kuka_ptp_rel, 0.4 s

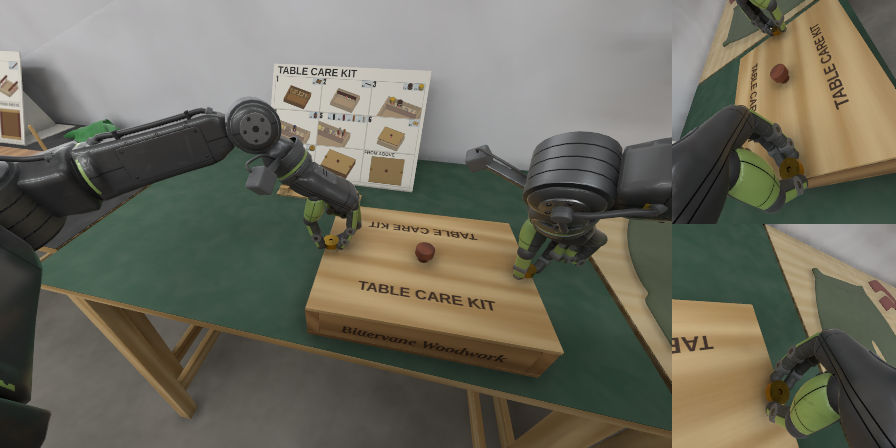R joints 129 37 -119 115 -98 89 -66, 472 -201 88, 0 -1 -100, 73 -68 0, 19, tips 15 25 124, 24 59 125, 5 59 126, -10 43 56, -22 42 51. L joints 99 47 -86 102 109 -64 -19, 465 105 87, 1 0 -100, -29 96 0, 17, tips 22 -25 124, 25 -57 125, 7 -56 125, -10 -43 56, -22 -42 51. Torso joints 236. Base. Camera 106 19 416, 76 18 -63, 22 -97 0

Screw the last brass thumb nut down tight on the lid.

R: GRIP(4.2)
L: PTP_REL {A1 -2.15, A2 -2.48, A3 2.55, A4 -5.17, A5 5.45, A6 -5.56, A7 -13.35}
L: GRIP(1.3)
L: SET_thumb({thumb_x -2.7, thumb_y -0.6, thumb_z -0.2})
L: SET_middle({middle_x -0.2, middle_y -1.1, middle_z 1.0})
L: SET_ring({ring_x 0.1, ring_y 0.2, ring_z -1.0})
